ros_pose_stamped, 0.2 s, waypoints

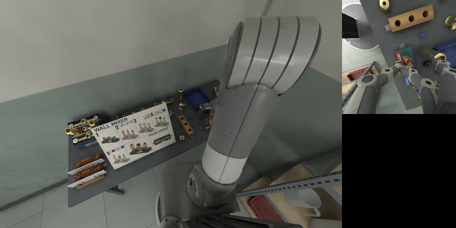R 431 -178 155, 9 -2 -100, 100 -3 9, 3, tips 0 -14 175, 30 94 176, 0 12 177, -30 98 175. Camera 13 147 820, 59 -8 -80, -13 -99 0
pose: {position: {x: 0.4307, y: -0.1777, z: 0.1545}, orientation: {x: 0.717, y: 0.696, z: 0.026, w: 0.037}}
gripper: {position: 0.0026}
thumb: {thumb_x: 0.0000, thumb_y: -0.0138, thumb_z: 0.1748}
index: {index_x: 0.0303, index_y: 0.0942, index_z: 0.1762}
middle: {middle_x: 0.0000, middle_y: 0.0121, middle_z: 0.1767}
ring: {ring_x: -0.0303, ring_y: 0.0976, ring_z: 0.1754}

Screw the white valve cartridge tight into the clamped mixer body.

pose: {position: {x: 0.4536, y: -0.2173, z: 0.1591}, orientation: {x: 0.667, y: 0.744, z: 0.025, w: 0.035}}
gripper: {position: 0.0000}
thumb: {thumb_x: 0.0000, thumb_y: 0.0021, thumb_z: 0.1674}
index: {index_x: 0.0303, index_y: 0.0946, index_z: 0.1760}
middle: {middle_x: 0.0000, middle_y: -0.0125, middle_z: 0.1644}
ring: {ring_x: -0.0303, ring_y: 0.0972, ring_z: 0.1756}
